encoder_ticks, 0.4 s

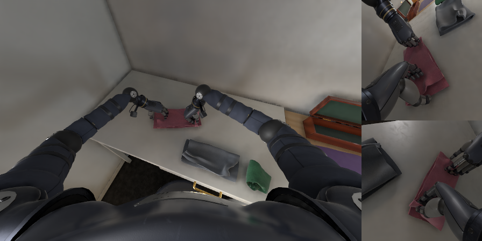R joints 52 23 -66 83 63 -82 -39, 506 -85 828, -1 -40 -91, -1 91 -40, 2, tips 15 35 126, 20 52 126, 4 53 126, -13 49 123, -28 49 109. L joints 45 34 -56 76 88 -64 -62, 540 135 820, 0 -2 -100, -8 100 -2, 59, tips 15 -10 124, 20 -84 126, 4 -84 125, -13 -84 121, -28 -86 109. Torso joints 739. Base. Head 0 57. Camera 120 0 1437, 54 0 -84, 0 -100 0
2634,2307,1298,2990,2766,1120,1606,2,15,35,126,20,52,126,4,53,126,-13,49,123,-28,49,109,2560,2439,1407,2918,3045,1318,1346,59,15,-10,124,20,-84,126,4,-84,125,-13,-84,121,-28,-86,109,739,0,0,2048,2048,2696

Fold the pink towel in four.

2633,2316,1301,2996,2769,1118,1604,22,15,23,124,20,65,125,4,70,125,-13,70,123,-28,70,110,2560,2438,1407,2917,3044,1318,1346,56,15,-10,124,22,-81,126,4,-81,125,-12,-84,121,-28,-86,109,739,0,0,2048,2048,2696
